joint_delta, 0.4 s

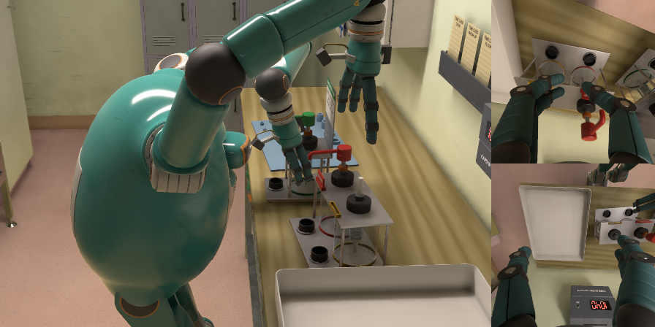R joints 4 139 33 86 139 -107 -67, 342 -352 449, 0 0 -100, 0 100 0, 126, tips 0 -75 146, 12 74 147, -12 74 147. L joints 122 24 -75 116 -85 90 -144, 298 -79 208, 29 3 -96, -15 99 -1, 25, tips 0 22 145, 12 -21 147, -12 -21 147. Torso joints 471. Base. Camera 1 -1374 868, 12 89 -43, 99 -13 0

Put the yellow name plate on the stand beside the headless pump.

R502500500500500499501500 L525672575586649558575494t500498500i500502500m500501500 B500500500
